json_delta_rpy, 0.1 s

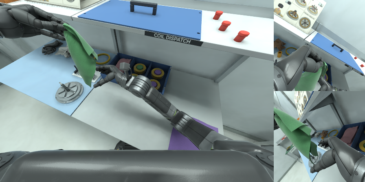R 381 189 248, -8 96 -26, 100 8 0, 95, tips 15 -8 124, 21 102 125, 4 102 126, -12 102 122, -28 101 104. L 409 235 446, 12 -92 -37, -99 -13 -1, 0, tips 17 -43 122, 22 -52 126, 4 -44 124, -12 -47 122, -27 -49 109. Base. Head 0 54. Camera 81 3 575, 55 0 -83, 0 -100 0

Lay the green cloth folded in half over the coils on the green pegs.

{"right": {"position": {"x": -0.4, "y": 1.7, "z": -0.4}}}
